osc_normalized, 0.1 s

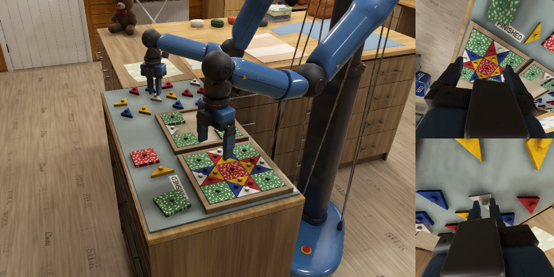R 441 -494 926, 0 0 -100, 54 -84 0, 23. L 632 118 1052, 0 0 -100, 0 -100 0, 94. Base. Camera 1186 752 1610, -54 -65 -54, -77 63 2

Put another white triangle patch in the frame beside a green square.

[-0.001, 0.001, -0.016, 0.000, 0.000, 0.000, 0.51, 0.000, 0.000, 0.000, 0.000, 0.000, 0.000, -1.00, 0.000, 0.000, 0.000]
